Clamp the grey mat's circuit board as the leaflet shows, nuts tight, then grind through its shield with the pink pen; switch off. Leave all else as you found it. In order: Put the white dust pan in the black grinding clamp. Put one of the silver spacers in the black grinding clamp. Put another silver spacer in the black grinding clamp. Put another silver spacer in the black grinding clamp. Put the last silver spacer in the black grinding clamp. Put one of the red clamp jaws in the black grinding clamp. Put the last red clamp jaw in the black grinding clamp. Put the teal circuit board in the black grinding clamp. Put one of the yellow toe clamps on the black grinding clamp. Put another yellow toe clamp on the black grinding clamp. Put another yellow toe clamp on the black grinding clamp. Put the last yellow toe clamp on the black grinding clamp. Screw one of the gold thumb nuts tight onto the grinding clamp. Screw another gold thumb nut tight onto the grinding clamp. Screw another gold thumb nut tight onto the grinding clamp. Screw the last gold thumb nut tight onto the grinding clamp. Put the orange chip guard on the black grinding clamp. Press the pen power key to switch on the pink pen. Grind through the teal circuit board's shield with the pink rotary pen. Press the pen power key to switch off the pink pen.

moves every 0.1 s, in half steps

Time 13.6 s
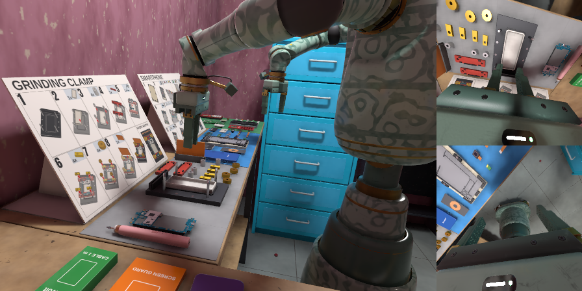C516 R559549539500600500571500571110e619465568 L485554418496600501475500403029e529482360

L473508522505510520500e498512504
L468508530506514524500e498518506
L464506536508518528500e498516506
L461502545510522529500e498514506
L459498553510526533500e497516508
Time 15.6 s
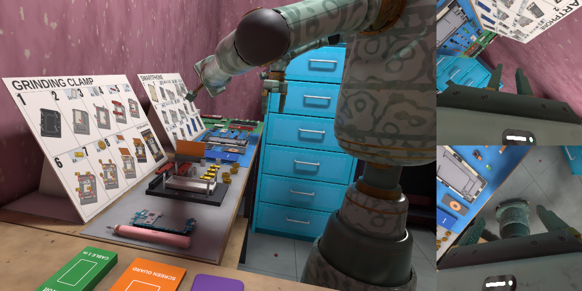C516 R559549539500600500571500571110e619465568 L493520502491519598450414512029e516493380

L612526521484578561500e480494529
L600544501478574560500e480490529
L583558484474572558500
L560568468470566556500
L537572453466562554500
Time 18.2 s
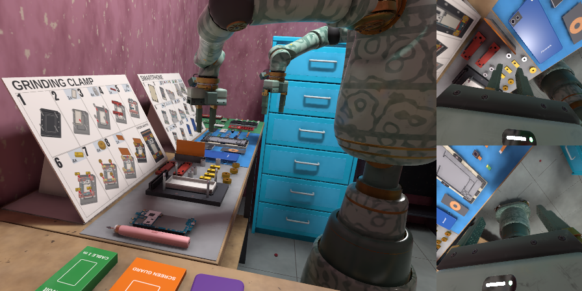C516 R559549539500600500571500571110e619465568 L493556464500600500593500536029e504477396

L500558498
L498572498
L500568498
L500552498502500502500
L500532498
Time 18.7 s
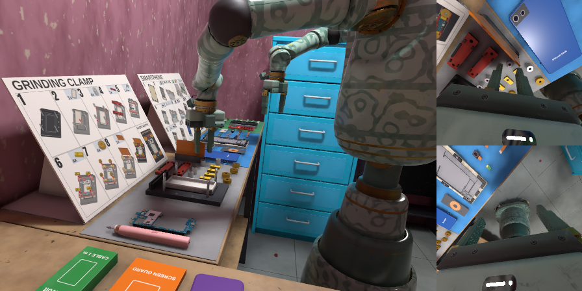C516 R559549539500600500571500571110e619465568 L493572464500600500593500536029e504484400

L502518500
hold
hold
hold
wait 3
L500516500
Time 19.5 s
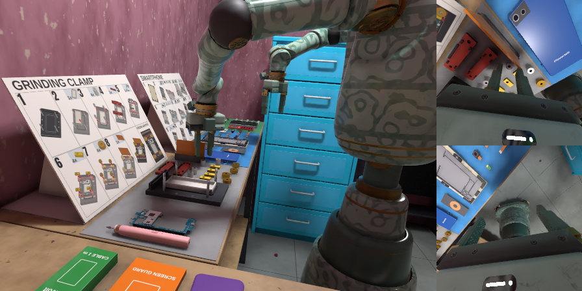C516 R559549539500600500571500571110e619465568 L493574464500600501593500536029e504485400

L500530500
L502532500
L500524500
L500516500
L500510498
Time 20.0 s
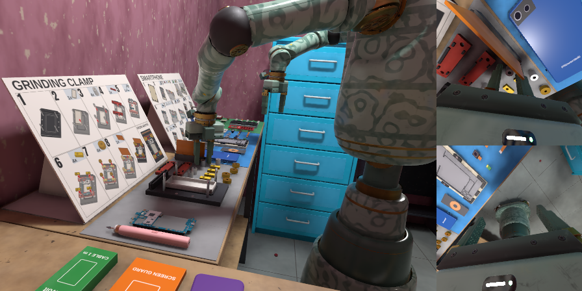C516 R559549539500600500571500571110e619465568 L493581464500600500593500536029e505489403

L502504500500500500500
hold
hold
L500498500500500500481
hold
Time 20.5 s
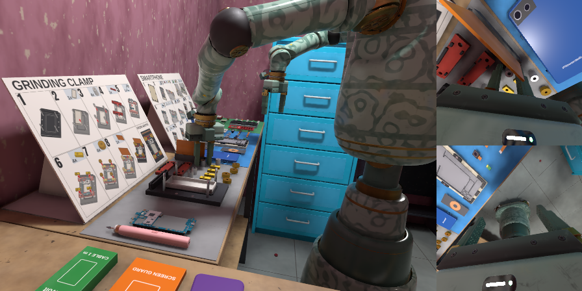C516 R559549539500600500571500571110e619465568 L493582464500600500593500536017e505489403

hold
hold
hold
L502500500500500500495
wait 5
L500500498
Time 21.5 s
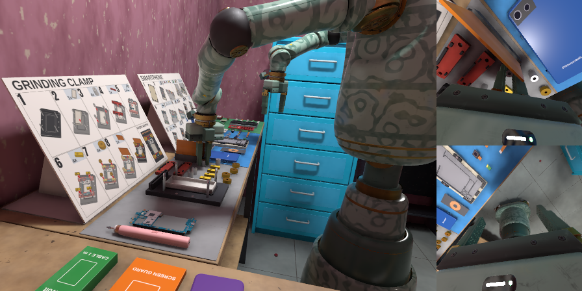C516 R559549539500600500571500571110e619465568 L493582464500600500593500536014e505489403

hold
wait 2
L502490498500502500500
L500478496500506500500
L495460488500512500500
L488448473500520500500
